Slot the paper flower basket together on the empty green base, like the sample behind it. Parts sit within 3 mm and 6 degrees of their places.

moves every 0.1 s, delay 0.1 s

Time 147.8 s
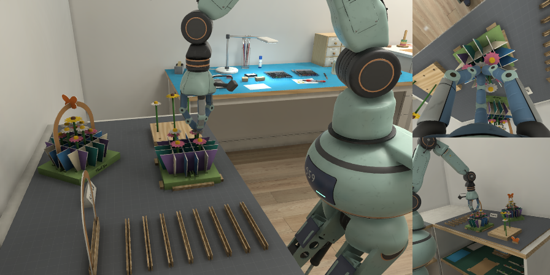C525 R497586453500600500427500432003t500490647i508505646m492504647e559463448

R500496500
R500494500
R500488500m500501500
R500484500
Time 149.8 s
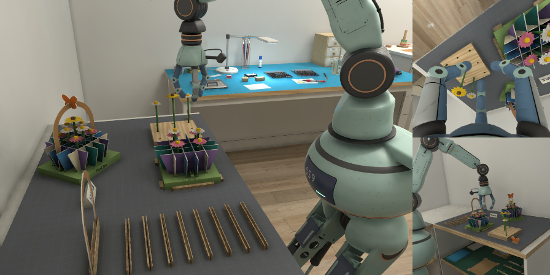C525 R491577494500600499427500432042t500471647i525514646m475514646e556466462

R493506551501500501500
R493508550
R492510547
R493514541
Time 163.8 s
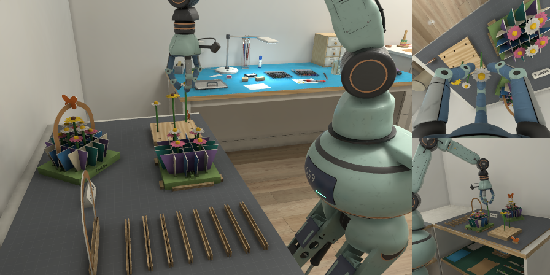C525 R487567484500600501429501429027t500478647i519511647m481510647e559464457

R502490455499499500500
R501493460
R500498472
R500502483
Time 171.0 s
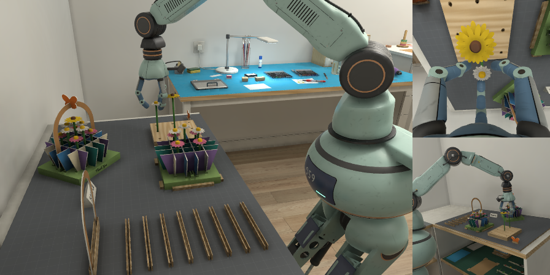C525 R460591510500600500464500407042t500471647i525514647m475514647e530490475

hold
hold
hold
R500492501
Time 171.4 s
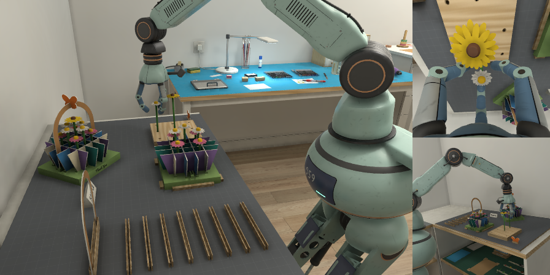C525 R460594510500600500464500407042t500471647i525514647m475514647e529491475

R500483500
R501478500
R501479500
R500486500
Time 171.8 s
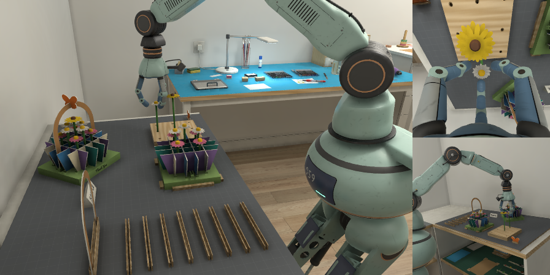C525 R460588510500600500464500407042t500471647i525514647m475514647e531489475

hold
hold
hold
R502491498t500506500i495497500m505497500
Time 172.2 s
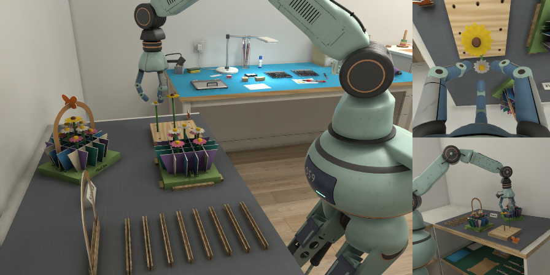C525 R460584510500600500464500407042t500471647i525514647m475514647e532488474

R505482493
R511477483t500506500m505497500
R518478472t500506500i495497500m506497500
R524481464t500506500i495497500m505497500
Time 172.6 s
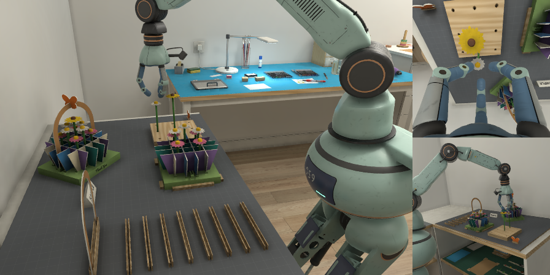C525 R463578506500600500464500407032t500476647i521512647m479512647e536483471

R528487459t500506500i495497500m506497500
R529493458t500506499i495497499m506497499
R529497457t500506500i495497500m506497500
R529500457t500506500i495497500m505497500
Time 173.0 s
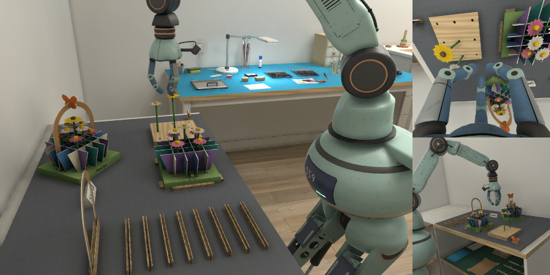C525 R474572489499600500464500407018t500484647i515509647m485508647e547471461

R529502457t500505500i496498500m505497500
R528503457t500502499i499499499m502499499
R528505457t500504498i495497497m506497497
R525508462t500501500i497499500m501499500
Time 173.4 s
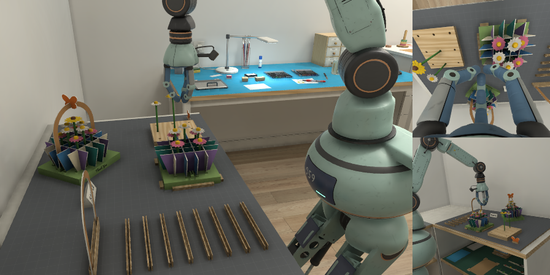C525 R486573469500600500464500407006t500490647i511506647m491505647e558464453

R522509467t500503499i497498499m504498498
R516509477i498499499
R509508486t500499501i500500501m499500501
R503505494t500499501
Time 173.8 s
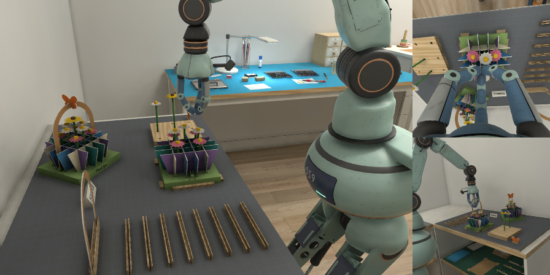C525 R496576455500600500463500407001t500492646i508504645m493504645e564461448

hold
R500500500
hold
hold
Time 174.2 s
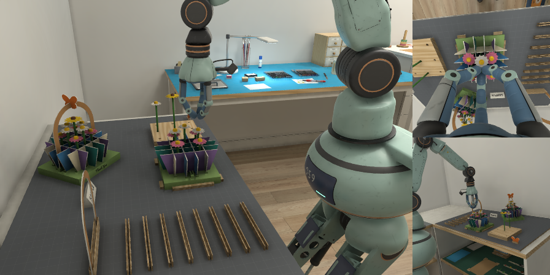C525 R497578453500600500464500407003t500491647i508505647m492505647e564461448

hold
hold
R501505500
R501511500
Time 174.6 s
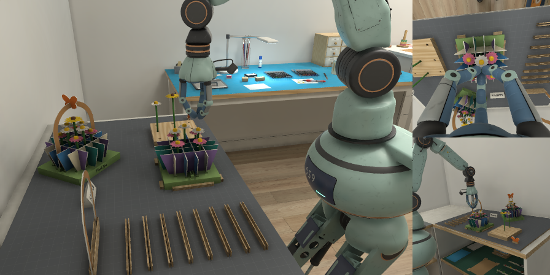C525 R497578453500600500464500407003t500491647i508505647m492505647e564461448

R501514500
R501515500
R501513500
R500510500
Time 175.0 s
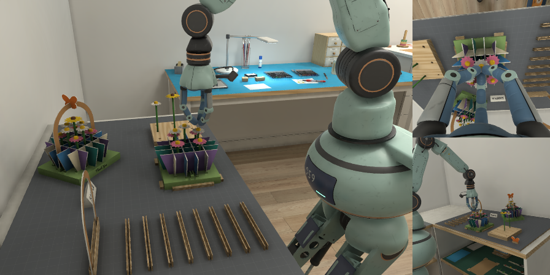C525 R497583453500600500463500407003t500491647i508505647m492505647e561462448

R498506500
R496501501
R496500502
R496501503
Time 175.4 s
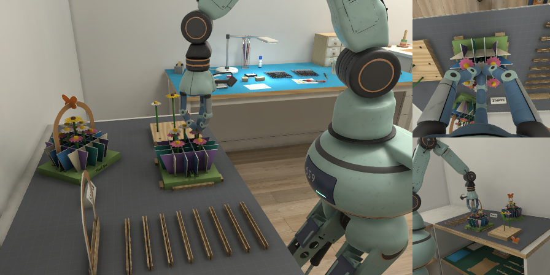C525 R496586453500600500464500407003t500491647i508505647m492505647e559463448

R496500502
R496500502
hold
hold
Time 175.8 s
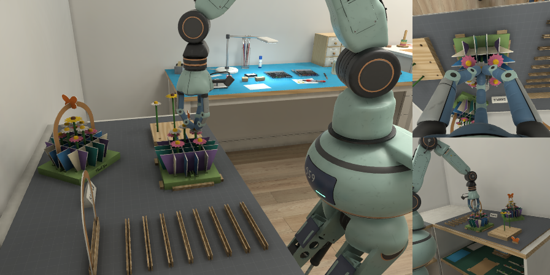C525 R495586455500600500463500407003t500491647i508505647m492505647e558464449

hold
hold
hold
hold
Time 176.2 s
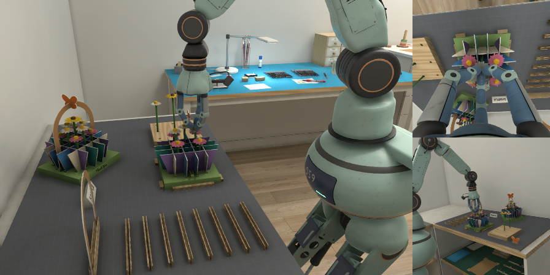C525 R494586455500600500463500407003t500491647i508505647m492505647e558464449

R501500499
R503500498
R504500498
R503500498
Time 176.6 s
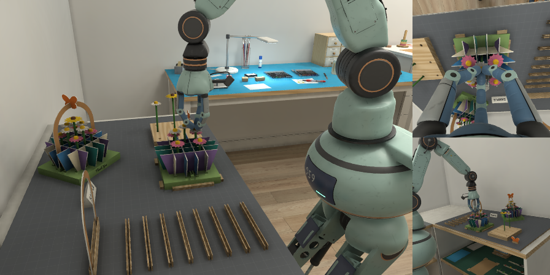C525 R495586454500600500463500407003t500491647i508505647m492505647e558464449

R503501498
R503501498
R502500499
hold
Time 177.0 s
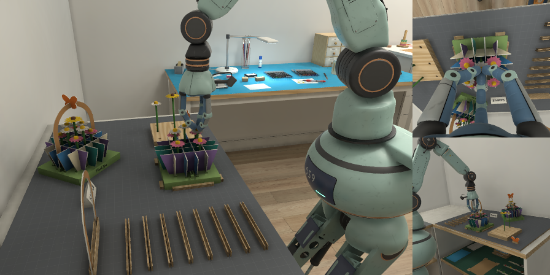C525 R496586453500600500464500407003t500491647i508505647m492505647e559463448

Rm500500499
hold
hold
hold
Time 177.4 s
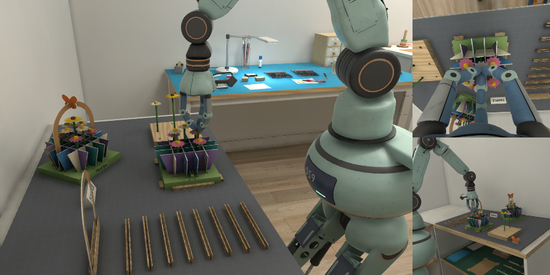C525 R497586453500600500464500407003t500491647i508505647m492505646e559463448

hold
hold
R500499500
R500498500
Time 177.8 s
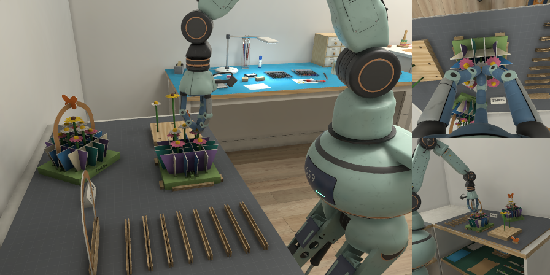C525 R497586453500600500463500407003t500491647i508505647m492505646e559463448

R500496500
R500494500
R500488500
R501484500
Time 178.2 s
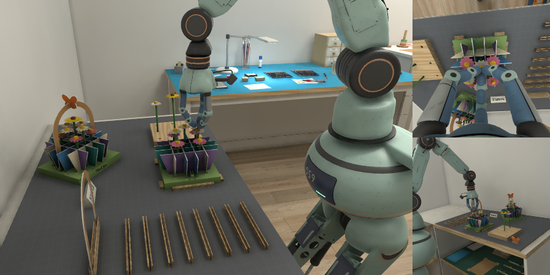C525 R497584453500600500464500407003t500491647i508505647m492505646e560463448

R501489500
hold
R499500500
hold
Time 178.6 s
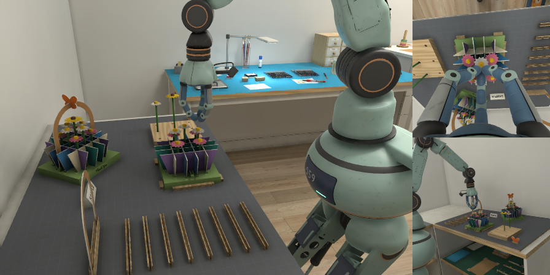C525 R497580453500600500463500407003t500491647i508505647m492505646e563461448

R499499501t500494500i505503500m495503501
R496496507t500482500i515509500m485509501
R491492514t500481500i516509500m484510501
R483491524m488507500
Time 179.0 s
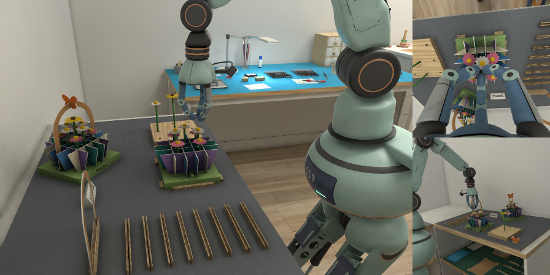C525 R496579455500600500463500407014t500484647i513507647m487507647e563461448

R477493534
R473495540
R472497543i501501500
R471499544
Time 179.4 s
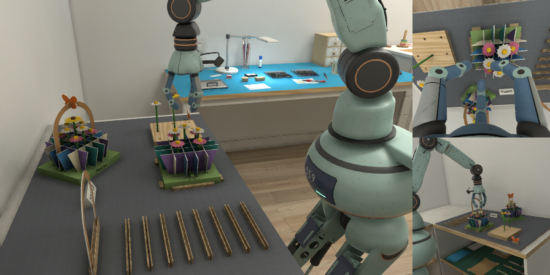C525 R487575468500600499464500407041t500471647i525514647m475514647e557464453

R471500543
R471500543
R472501542
R472503542
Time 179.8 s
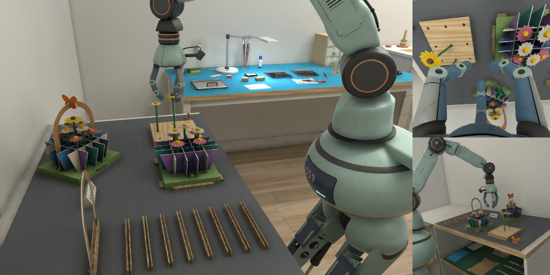C525 R475575488501600499464499407042t500471647i525515647m475514647e546472461

R472505541
R476507535
R481509528
R489517516
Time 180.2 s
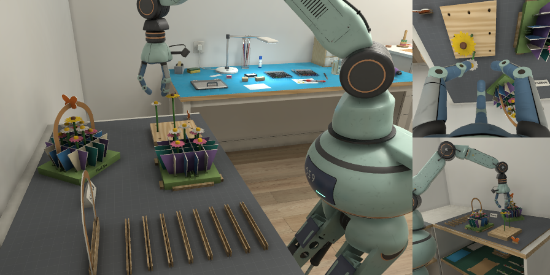C525 R463577506501600499464499407042t500471647i525515647m475514647e536482471

R496526506
R500528500
R500525499
R500521500
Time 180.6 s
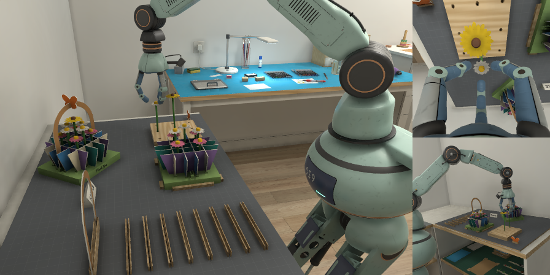C525 R460587510500600499464500407042t500471647i525515647m475514647e531489475

R500516500
hold
R500503500
R500500500
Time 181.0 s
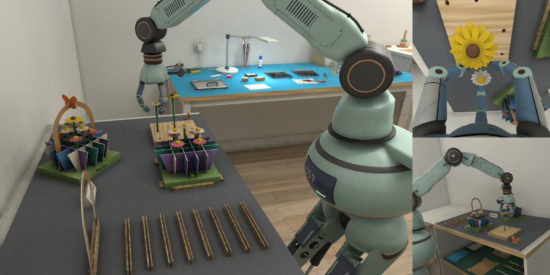C525 R460594510500600500464500407042t500471647i525515647m475514647e529491475

hold
hold
R501499500t500506500i495497500m505497500
R502499500
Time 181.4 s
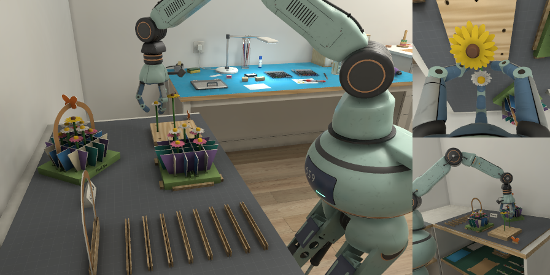C525 R460594510500600500464500407042t500471647i525515647m475514647e529491475

Rt500506500m505497500
Rt500502499i497498499m503498499
Rt500506498i493496497m507496497
Rt500502499i497498499m503499499
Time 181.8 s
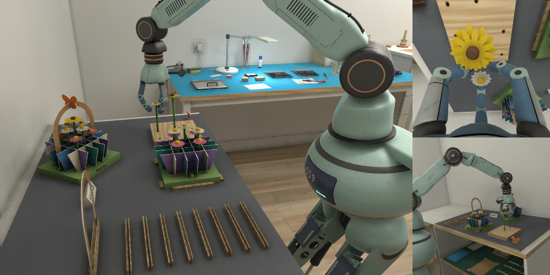C525 R461593510500600500464500407030t500477647i520512647m480511647e530491475

Rt500505499i495497498m505497498
Rt500498501i502501501m498501501
Rt500498501
Ri503502502m497502502
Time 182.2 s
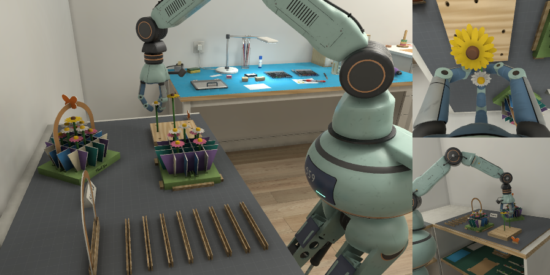C525 R461593510500600500464500407020t500481645i516509645m485509645e530491475

hold
R500499500
R500494500
R500488500
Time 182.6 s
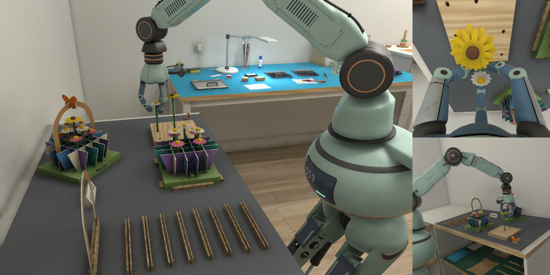C525 R461593510500600500464500407027t500479646i519511647m482511647e530491475

R500482500
R501477499
R504469492500497500500
R509462482500493500500
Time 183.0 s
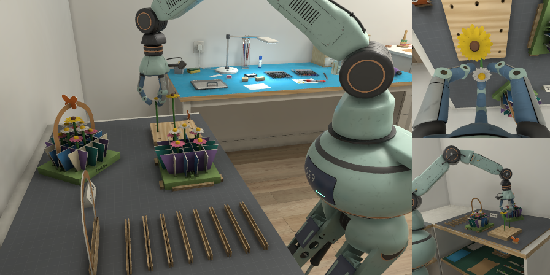C525 R461586510500600500464500407027t500479646i519511647m482511647e532488474

R513461472500490500500
R517465464500488499500
R520470458500488499500
R521475456500488499500
